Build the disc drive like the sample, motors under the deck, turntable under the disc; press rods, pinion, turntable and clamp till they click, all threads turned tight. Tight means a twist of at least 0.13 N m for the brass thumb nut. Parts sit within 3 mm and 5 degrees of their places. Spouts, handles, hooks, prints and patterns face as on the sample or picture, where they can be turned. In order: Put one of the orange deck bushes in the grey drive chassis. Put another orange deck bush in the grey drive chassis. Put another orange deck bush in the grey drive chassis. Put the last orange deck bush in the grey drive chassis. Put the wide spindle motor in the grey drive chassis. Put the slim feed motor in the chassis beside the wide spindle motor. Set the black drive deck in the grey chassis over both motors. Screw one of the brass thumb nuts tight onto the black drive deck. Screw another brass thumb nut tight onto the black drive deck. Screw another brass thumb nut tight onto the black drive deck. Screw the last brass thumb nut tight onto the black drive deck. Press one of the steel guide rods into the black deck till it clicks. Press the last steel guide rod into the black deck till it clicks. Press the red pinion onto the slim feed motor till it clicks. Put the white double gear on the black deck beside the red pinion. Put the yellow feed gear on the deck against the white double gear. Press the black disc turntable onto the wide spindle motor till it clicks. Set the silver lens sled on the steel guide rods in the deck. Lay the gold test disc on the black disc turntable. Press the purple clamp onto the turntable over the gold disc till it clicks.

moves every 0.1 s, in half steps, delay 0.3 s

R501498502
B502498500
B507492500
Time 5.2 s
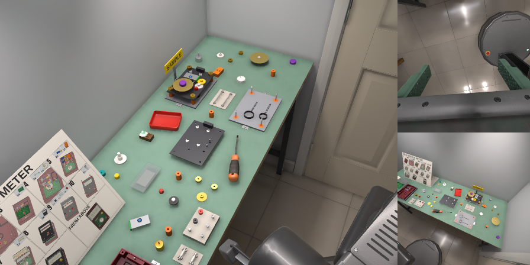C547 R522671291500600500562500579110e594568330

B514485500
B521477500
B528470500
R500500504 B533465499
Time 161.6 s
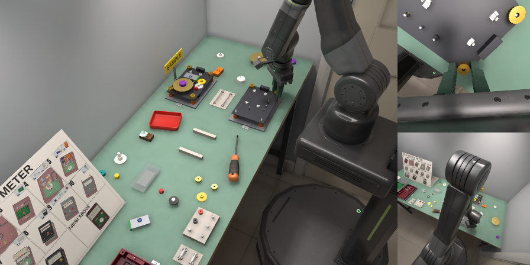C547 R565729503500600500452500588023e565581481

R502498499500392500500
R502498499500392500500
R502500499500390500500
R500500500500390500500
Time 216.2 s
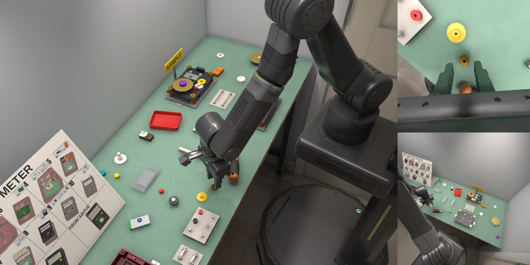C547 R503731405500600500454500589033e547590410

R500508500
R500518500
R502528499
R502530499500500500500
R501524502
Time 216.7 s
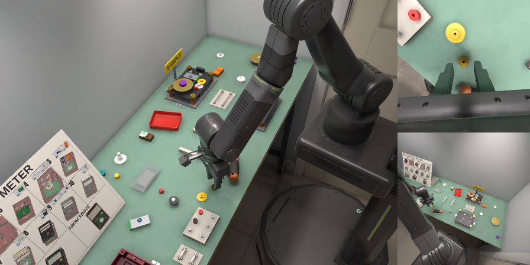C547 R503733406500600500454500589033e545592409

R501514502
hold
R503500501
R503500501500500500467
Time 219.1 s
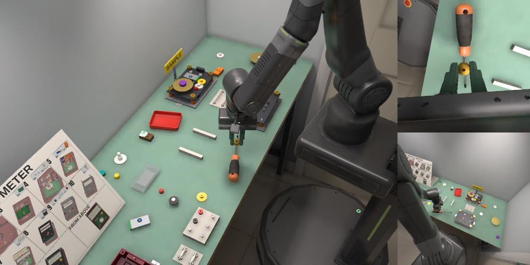C547 R525718438500600500400500490017e563575431

R567504595503406501500
R556506582503418501500
R543508564502436499500
R529512542502462499500
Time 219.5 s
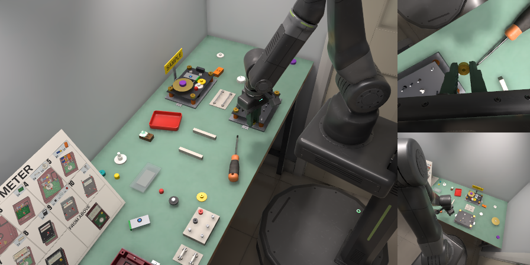C547 R541718460500600499433499426017e567572444

R515512522502482499500
R506506508
R504502503
hold
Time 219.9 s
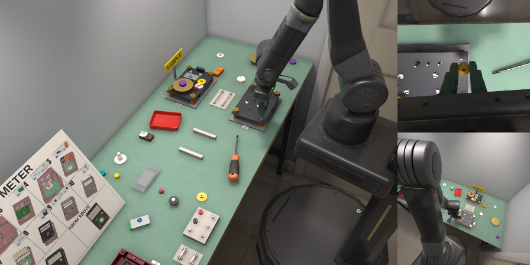C547 R547721470500600500460500408017e565573450

R500500500
hold
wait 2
R500500500
hold
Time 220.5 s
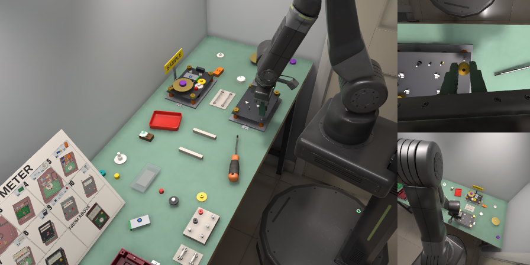C547 R547721470500600500460500408017e565574450

hold
R500508500
R502518499
R500524500
R502524499
R502518499
R502512499
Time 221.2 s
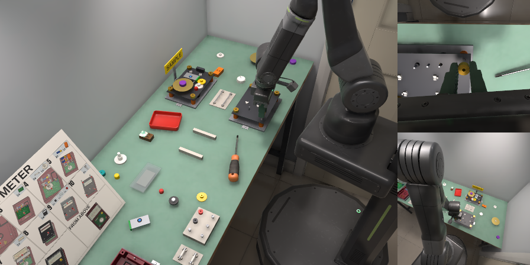C547 R547724470500600500460500408017e560576451

R502510499
R500508500
R500508500
hold
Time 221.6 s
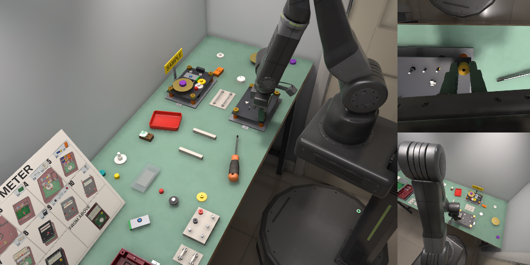C547 R547728470500600500461501408017e555579452

R500500500
hold
R500500500498506501500
R500500500498546501500
R500500500500588500500
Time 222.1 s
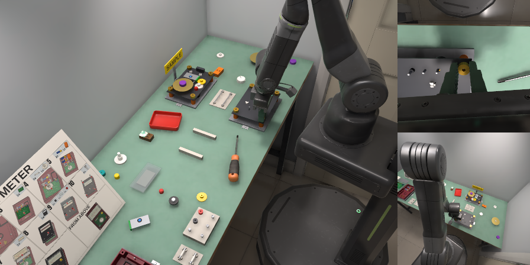C547 R547728470500600500460501408017e554579452

R500500500501606502500
R500500500501608502500
R500500500500608500500
R500500500500608500500
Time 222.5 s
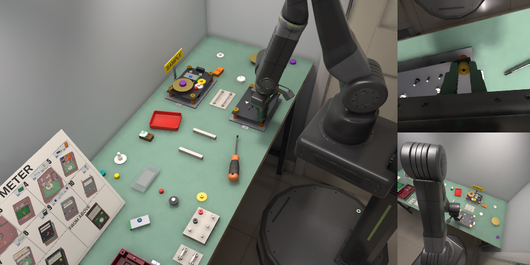C547 R547728470500600500425500434017e554579452

R500500500500610500500
R500500500500610500500
R500500500500608500500
R502500499500608500500
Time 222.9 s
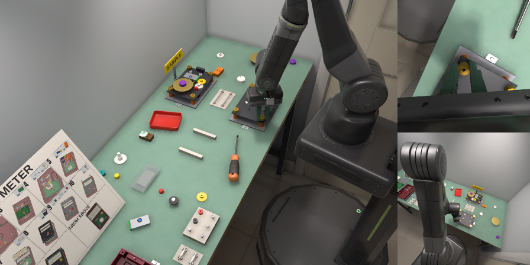C547 R547728470500600500401500510017e554579452

R502500499500610500500
R502500499500610500500
R502500499500610500500
R502500499500608500500
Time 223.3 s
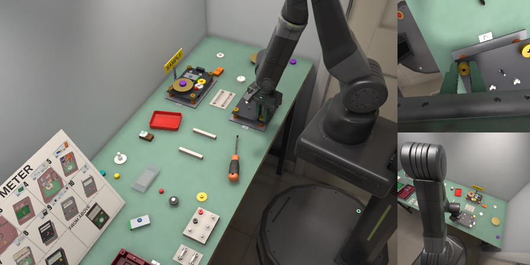C547 R547728470500600500440500580017e554579452

R502500499500608500500
R502500499500610500500
R502500499500610500500
R502500499500610500500
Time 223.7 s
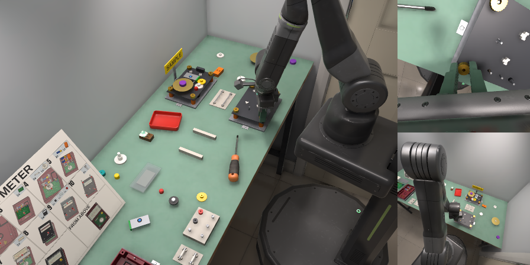C547 R547729470500600500518500598017e554579452

R502500499500608500500
R502500499500608500500
R501500497500610500500
R501500497500610500500
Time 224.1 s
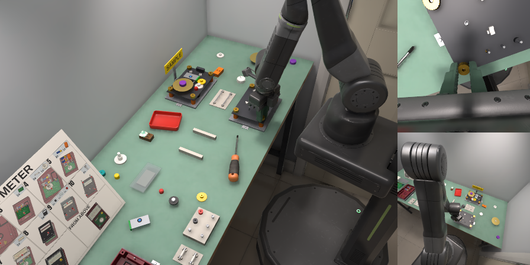C547 R547729470500600500585500552017e554579452

R501500497500608500500
R501500497500608500500
R501500497500610500500
R501500497500610500500
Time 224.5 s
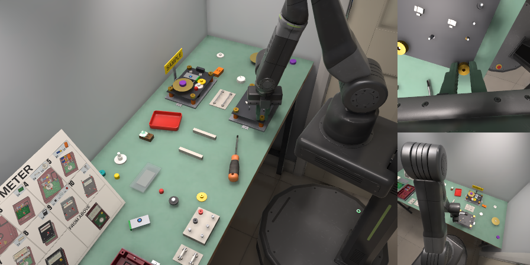C547 R547729470500600500596500473017e554579452

R499500498500608500500
R499500498500600500500
R499500498500564500500
hold
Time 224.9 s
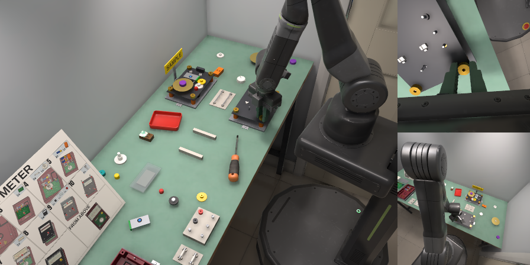C547 R547729470500600500545500411017e554579452

hold
hold
R499500498500494500510
R499500498501482502506
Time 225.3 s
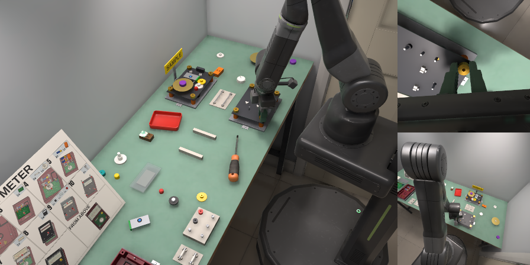C547 R547729470500600500508500400017e554579452

R499500498501446502500
R499500498500408500500
R500500500500392500500
R503500501500392500500
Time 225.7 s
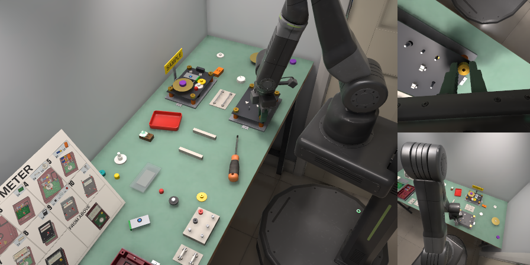C547 R547729470500600500527500404023e554579452

R503498501500392500500
R502498499500392500500
R500500500500392500500
R500500500500390500500
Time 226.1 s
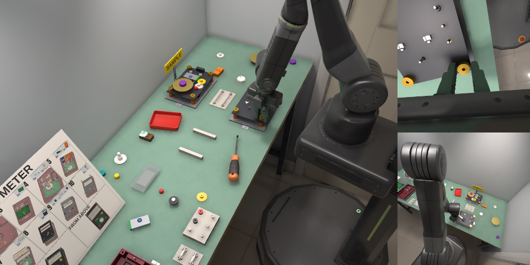C547 R547729470500600500589500454023e554579452

R503500501500390500500
R503500501500392500500
R502498499500392500500
R500498500500392500500
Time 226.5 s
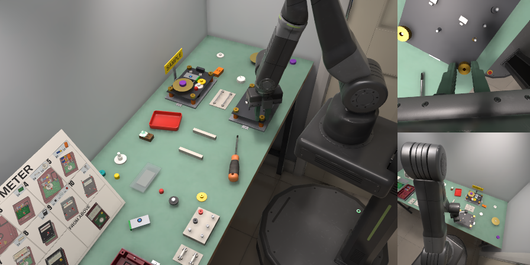C547 R547729470500600500594500534023e554579452

R502500499500392500500
R502500499500392500500
R502500499500390500500
R501498502500390500500
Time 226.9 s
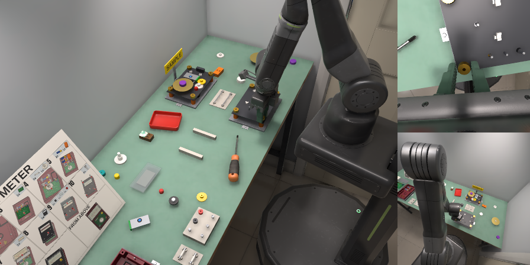C547 R547729470500600500539500592023e554579452

R501498502502392499500
R500500500500392500500
R502500499500392500500
R503500501500392500500
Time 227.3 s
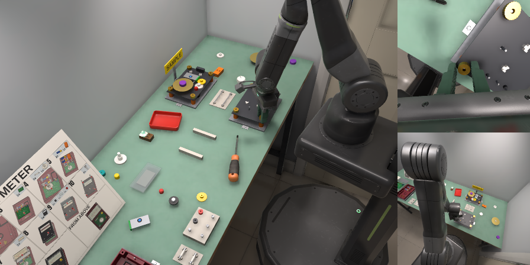C547 R547729470500600500459500591023e554579452

R502500499500390500500
R500500500500392500500
R502498499500392500500
R503498501500392500500
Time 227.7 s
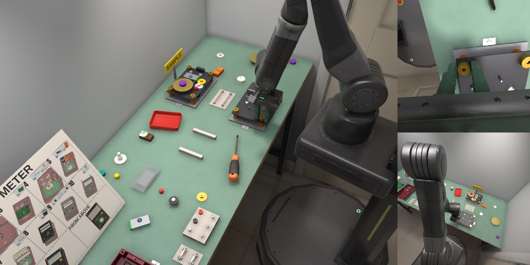C547 R547729470500600500405500532023e554580452

R503500501500392500500
R500500500500390500500
R500500500498390501500
R502498499498400501489
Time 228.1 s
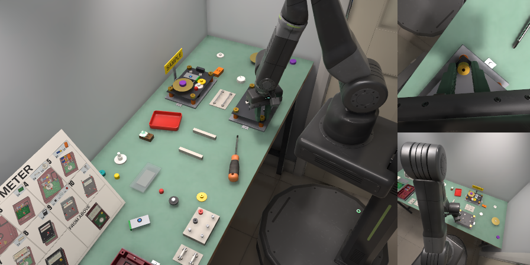C547 R547729470500600500412501452023e554580452

R503498501500444500500
R502500499501496502500
R500500500501550502500
R500500500500590500500
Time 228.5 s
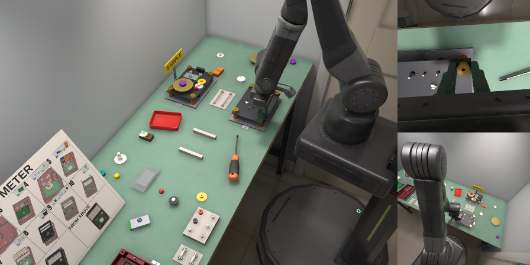C547 R547729470500600500460500408023e554579452

R500500500500606500500
R500500500500608500494
R500500500500608500500
R500500500500610500500
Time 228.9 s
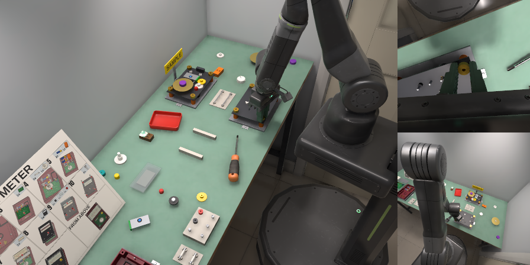C547 R547729470500600500417500444018e554579452

R500500500500610500500
R500500500500610500500
R502500499500610500500
R502500499500608500500
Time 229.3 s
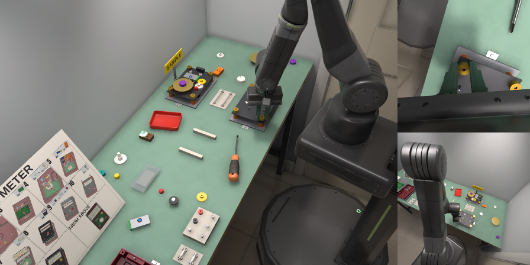C547 R547729470500600500403500523018e554579452

R502500499500608500500
R502500499500610500500
R502500499500610500500
R502500499500608500500
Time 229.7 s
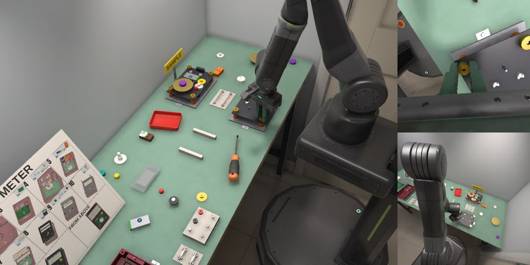C547 R547729470500600500451500587018e554579452

R502500499500608500500
R502500499500610500500
R502500499500610500500
R502500499500608500500
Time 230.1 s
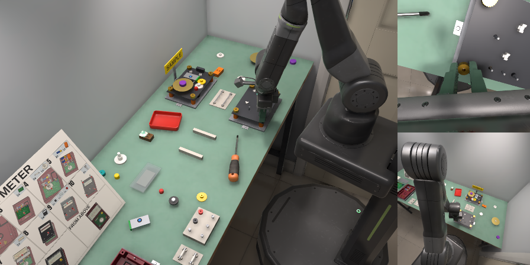C547 R547729470500600500531500595018e554580452

R502500499500608500500
R502500499500610500500
R501500497500610500500
R501500497500610500500
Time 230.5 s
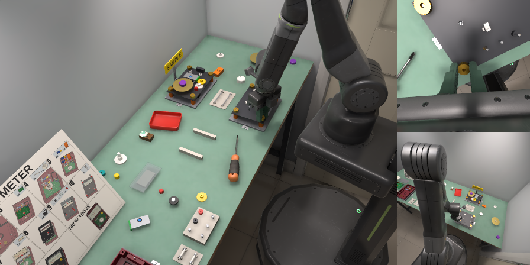C547 R547729470500600500591500542018e554580452

R501500497500608500500
R501500497500608500500
R501500497498610501500
R501500497498610501500
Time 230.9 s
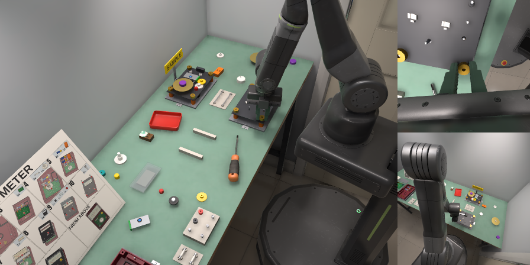C547 R547729470500600500592500461018e554580452

R499500498500608500500
R499500498500602500500
R500500500500564500500
hold
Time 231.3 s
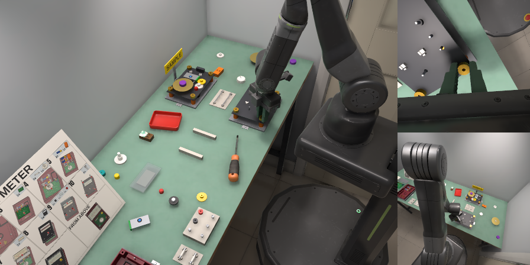C547 R547729470500600500534500406018e554580452

hold
hold
R499500498501496502510
R499500498501484502505
